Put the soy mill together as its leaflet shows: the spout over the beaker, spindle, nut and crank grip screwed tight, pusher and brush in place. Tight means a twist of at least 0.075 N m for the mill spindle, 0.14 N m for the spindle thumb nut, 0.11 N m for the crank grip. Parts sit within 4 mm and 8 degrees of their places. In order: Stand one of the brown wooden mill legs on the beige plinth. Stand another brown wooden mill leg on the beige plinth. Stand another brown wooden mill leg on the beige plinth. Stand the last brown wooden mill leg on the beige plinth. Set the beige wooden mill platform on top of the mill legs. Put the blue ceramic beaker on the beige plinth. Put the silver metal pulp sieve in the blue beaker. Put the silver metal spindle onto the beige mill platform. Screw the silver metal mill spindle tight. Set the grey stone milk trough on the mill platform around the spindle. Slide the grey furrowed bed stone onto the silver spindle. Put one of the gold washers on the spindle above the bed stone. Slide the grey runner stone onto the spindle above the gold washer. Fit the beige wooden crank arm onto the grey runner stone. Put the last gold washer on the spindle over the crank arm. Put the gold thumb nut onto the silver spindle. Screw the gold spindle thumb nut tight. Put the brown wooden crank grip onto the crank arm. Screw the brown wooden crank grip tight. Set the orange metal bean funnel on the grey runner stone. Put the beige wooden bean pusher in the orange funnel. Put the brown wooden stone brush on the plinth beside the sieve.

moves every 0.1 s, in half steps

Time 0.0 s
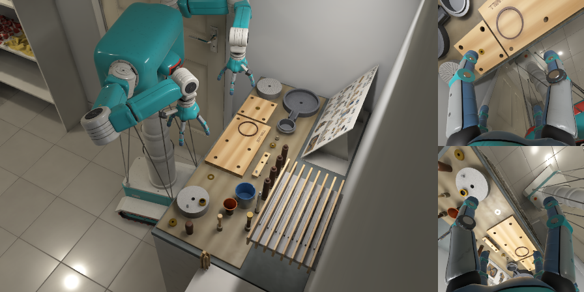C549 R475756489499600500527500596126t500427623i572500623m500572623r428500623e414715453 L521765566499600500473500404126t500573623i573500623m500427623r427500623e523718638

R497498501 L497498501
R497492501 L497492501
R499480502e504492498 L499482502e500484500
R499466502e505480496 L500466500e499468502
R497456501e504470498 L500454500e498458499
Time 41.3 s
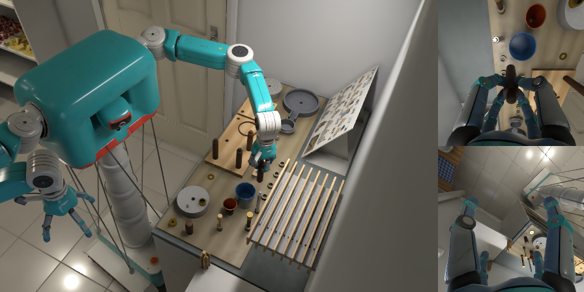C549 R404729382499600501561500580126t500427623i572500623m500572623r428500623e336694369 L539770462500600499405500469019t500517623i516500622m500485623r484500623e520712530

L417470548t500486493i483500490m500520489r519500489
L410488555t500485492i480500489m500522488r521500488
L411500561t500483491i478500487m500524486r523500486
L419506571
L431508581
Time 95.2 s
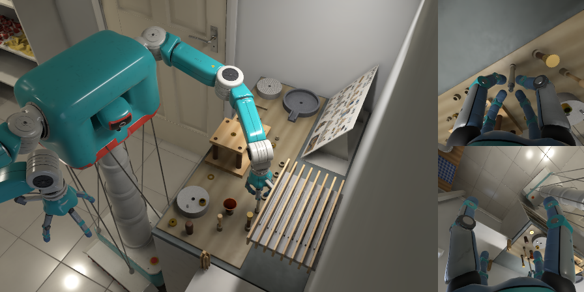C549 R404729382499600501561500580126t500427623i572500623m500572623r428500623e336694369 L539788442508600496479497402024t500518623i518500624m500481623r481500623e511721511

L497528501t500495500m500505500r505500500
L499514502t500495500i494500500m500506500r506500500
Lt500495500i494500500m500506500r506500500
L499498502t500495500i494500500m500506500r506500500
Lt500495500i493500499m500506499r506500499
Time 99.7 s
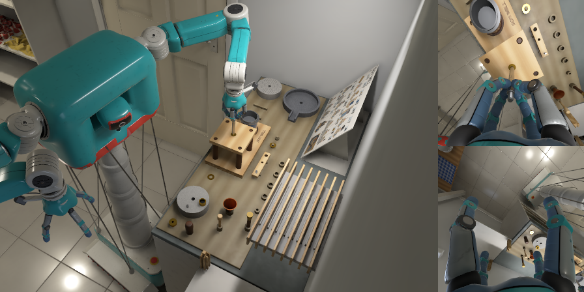C549 R404728382499600501561500580126t500427623i572500623m500572623r428500623e336694369 L517757507503600506598499479006t500509622i509500623m500490623r490500623e518699576

hold
hold
hold
hold
hold
L499494502
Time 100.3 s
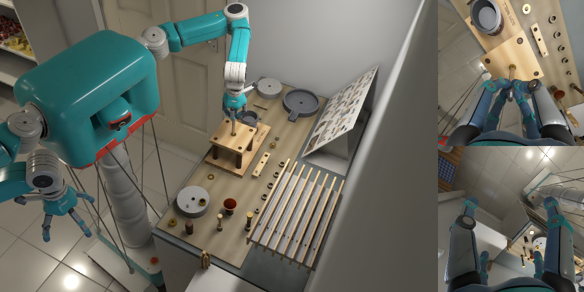C549 R404729382499600501561500580126t500427623i572500623m500572623r428500623e336694369 L517757507503600506598499479006t500509622i509500623m500490623r490500623e518699576

L499492502
L497490501
L497492501
hold
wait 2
L499502502
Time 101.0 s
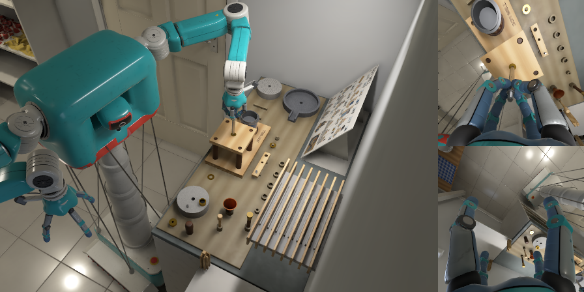C549 R404729382499600501561500580126t500427623i572500623m500572623r428500623e336694369 L517756507503600506598499479006t500509622i509500623m500490623r490500623e518699576

L499506502
L499506502
L498506499
L498506499
L499506502
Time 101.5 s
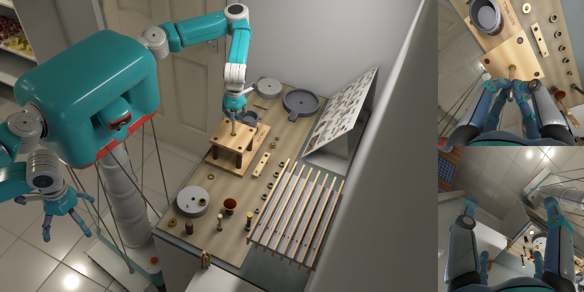C549 R404729382499600501561500580126t500427623i572500623m500572623r428500623e336694369 L517758507503600507598499479006t500509622i509500623m500490623r490500623e518700576

L499506502
L499496502
L497496501
hold
hold
hold
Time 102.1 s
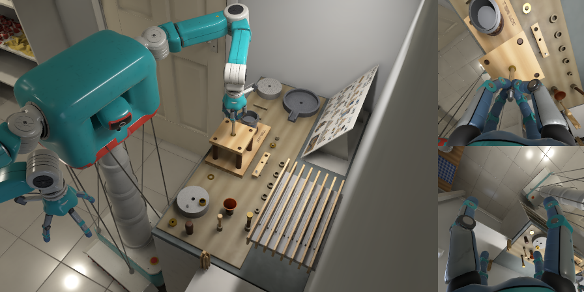C549 R404729382499600501561500580126t500427623i572500623m500572623r428500623e336694369 L517759507503600506598499479006t500509622i509500623m500490623r490500623e518700576

hold
Lt500482487i473500479m500527480r526500481
Lt500491495i486500492m500513492r513500493
Lt500501500i501500500m500499500r499500500
Lt500502500i502500500m500498500r498500500
Lt500503500i503500500m500497500r497500500
Lt500503500i503500500m500497500r497500500
Lt500505500i506500500m500495500r496500500
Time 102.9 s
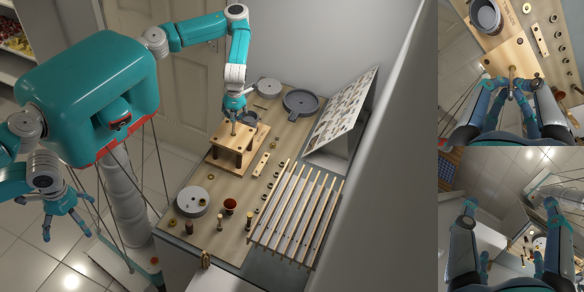C549 R404729382499600501561500580126t500427623i572500623m500572623r428500623e336694369 L517759507503600506598499479014t500514623i513500623m500486623r486500623e518700576

Lr496500500
hold
Li501500500
hold
hold
L499496502497452501500
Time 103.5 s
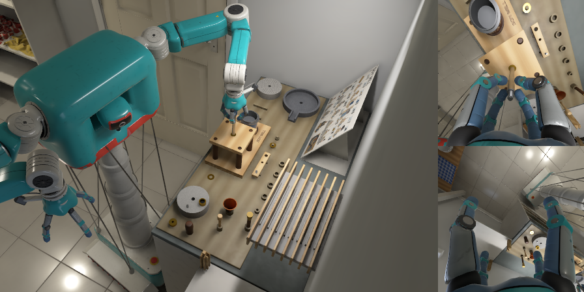C549 R404729382499600501561500580126t500427623i572500623m500572623r428500623e336694369 L517759507502600506599499484021t500517623i517500623m500483623r483500623e518700576

L501494503493404500500t500496500i495500500m500504500r504500500
L501494503492388497500i494500500m500505500r505500500
L501496503492394497500t500496500m500505500
L499496502494434498500t500496500i494500499m500505500r505500500
L499498502498478499500t500496500i494500499m500505500r505500500
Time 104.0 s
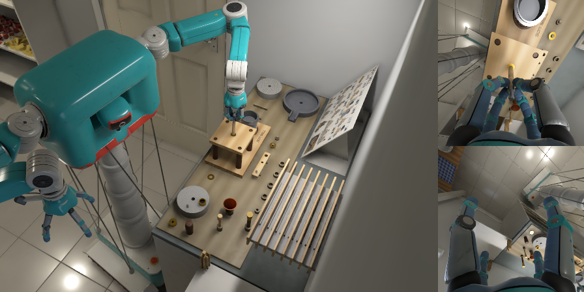C549 R404729382499600501561500580126t500427623i572500623m500572623r428500623e336694369 L517758508501600501579499561011t500512623i511500624m500488624r488500624e517700579

Lt500496501i494500500m500506500r505500500
L499498502500500500500t500497499i494500497m500506497r506500497
Lt500489493i482500488m500518488r518500488
Lt500482487i472500478m500528479r528500479
Lt500480485i470500475m500530476r530500476
